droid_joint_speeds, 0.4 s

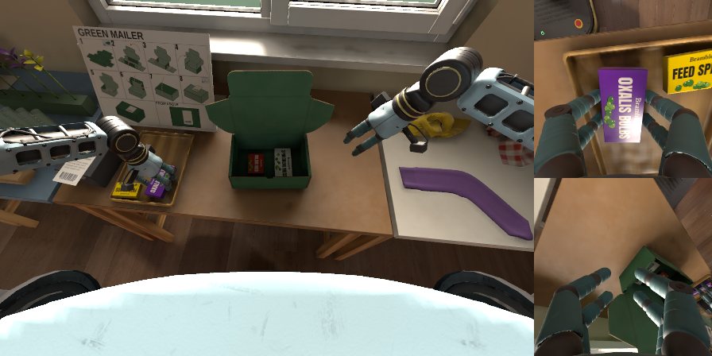R joints 66 69 -70 115 89 -75 -81, 452 -228 970, 11 29 -95, -57 80 18, 30, tips 19 -23 131, 19 23 131, -19 23 131, -19 -22 131. L joints 88 63 -123 99 83 -56 -64, 431 337 802, 0 0 -100, 21 98 0, 50, tips 18 32 131, 19 -33 131, -19 -33 131, -19 33 131. Torso joints 730. Base. Head 0 62. Camera 118 0 1411, 47 0 -88, 0 -100 0

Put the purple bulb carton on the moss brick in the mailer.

[0.00, 0.00, 0.00, 0.00, 0.00, 0.00, 0.00, 0.73, 0.000, 0.000, 0.000, 0.000, 0.000, 0.000, 0.000, 0.000, 0.000, 0.000, 0.000, 0.000, 0.22, 0.10, 0.13, 0.25, 0.05, -0.33, 0.11, 0.69, 0.000, 0.000, 0.000, 0.000, 0.000, 0.000, 0.000, 0.000, 0.000, 0.000, 0.000, 0.000, 0.000, 0.000, 0.000, 0.000, 0.00, 0.00]
